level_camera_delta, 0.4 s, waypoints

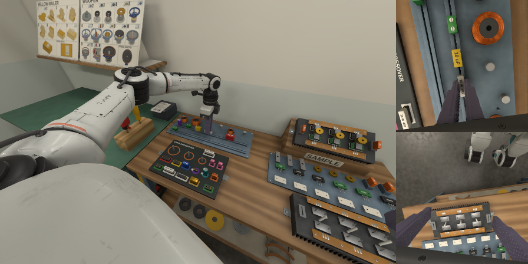R 364 238 25, 0 100 0, -75 0 66, 128. L 55 449 545, 0 100 0, 41 0 91, 11. Base. Head 41 40. Camera 473, 0 64 77, 100 0 0

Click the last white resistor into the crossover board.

L495462488500500500489 B500500500
